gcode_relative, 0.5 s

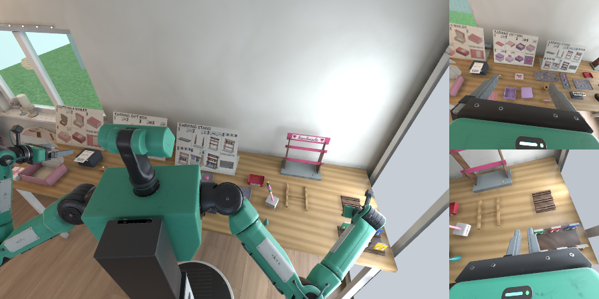R 165 -811 206, 64 -18 -75, -28 -96 0, 15. L 336 453 488, 80 -29 -53, -34 -94 0, 110. Base. Camera -413 -236 1096, 76 -2 -65, -3 -100 -2

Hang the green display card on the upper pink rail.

T1 G91 G1 X-16.1 Y-31.9 Z-63.7 A-0.4 B-0.1 C0.1 S60.1
T2 G91 G1 X-0.1 Y0.0 Z0.0
